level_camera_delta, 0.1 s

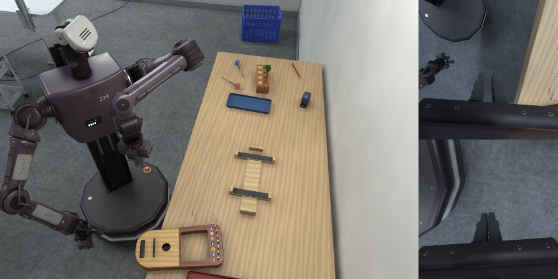R -587 1527 635, 0 100 0, 11 0 -99, 2. L -259 953 714, 1 100 -1, 98 -1 -20, 12. Camera 1879, 0 75 66, 100 -1 0

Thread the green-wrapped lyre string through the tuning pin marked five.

R500480501500500500503 L500480500
